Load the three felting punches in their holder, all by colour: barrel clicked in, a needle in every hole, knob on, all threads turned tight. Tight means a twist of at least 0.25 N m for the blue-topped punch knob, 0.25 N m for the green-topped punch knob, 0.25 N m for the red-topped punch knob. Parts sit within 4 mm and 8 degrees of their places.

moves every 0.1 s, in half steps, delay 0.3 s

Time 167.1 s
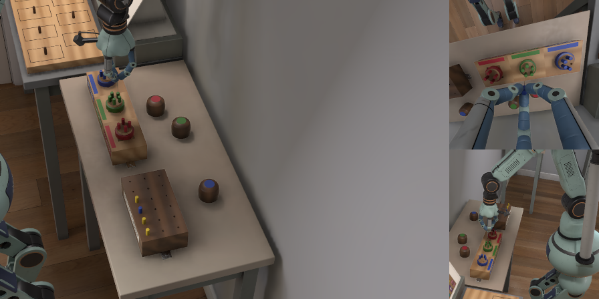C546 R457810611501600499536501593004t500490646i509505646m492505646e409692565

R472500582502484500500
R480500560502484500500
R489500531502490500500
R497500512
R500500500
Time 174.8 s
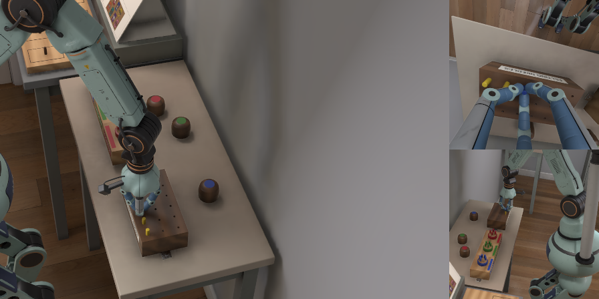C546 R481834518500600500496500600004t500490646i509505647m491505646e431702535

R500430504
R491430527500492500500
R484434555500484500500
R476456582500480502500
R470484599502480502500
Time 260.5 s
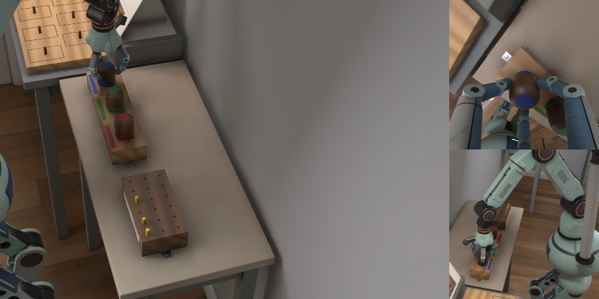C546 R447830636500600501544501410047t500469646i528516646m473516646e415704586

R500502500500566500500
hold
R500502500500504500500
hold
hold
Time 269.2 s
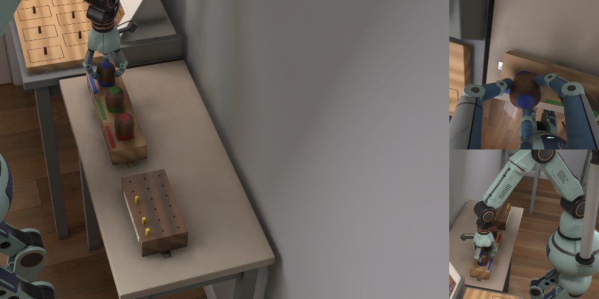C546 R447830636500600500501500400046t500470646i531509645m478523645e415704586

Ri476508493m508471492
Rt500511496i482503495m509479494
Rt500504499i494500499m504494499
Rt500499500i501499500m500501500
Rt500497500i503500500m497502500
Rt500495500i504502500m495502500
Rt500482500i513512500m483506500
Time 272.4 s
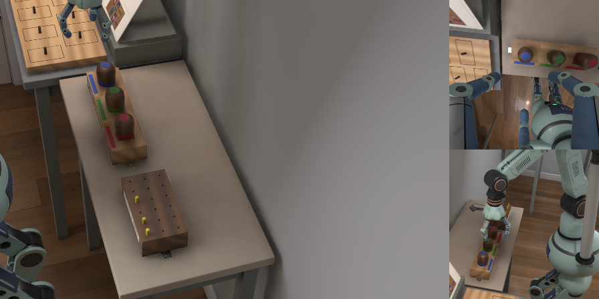C546 R438793633500600500491500400090t500447646i546526646m454527647e399689567

hold
hold
hold
hold
hold
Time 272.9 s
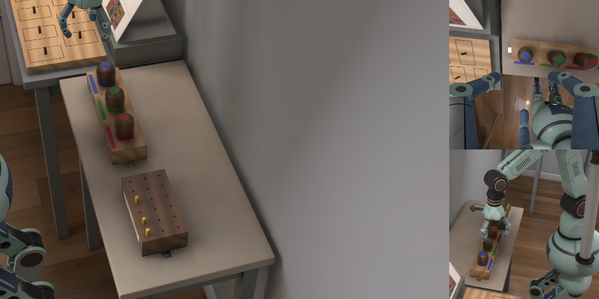C546 R438793633500600500491500400090t500447646i546526646m454527647e399689567

done
